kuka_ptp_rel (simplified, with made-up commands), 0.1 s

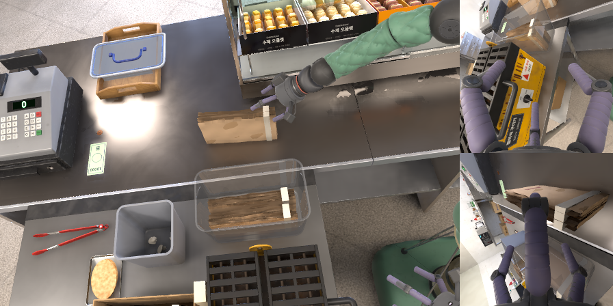R joints 35 23 47 57 98 11 -72, 676 -510 971, 76 -8 -64, -60 -46 -65, 102. L joints 16 -4 46 123 111 39 -11, 426 81 1055, 56 -66 -49, -81 -55 -20, 102. Torso joints 312. Camera 671 205 1999, 10 -48 -87, -99 7 -16

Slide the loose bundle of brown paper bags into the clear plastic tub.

R: PTP_REL {A1 -0.29, A2 3.84, A3 -7.89, A4 4.29, A5 -5.00, A6 -0.46, A7 5.03}
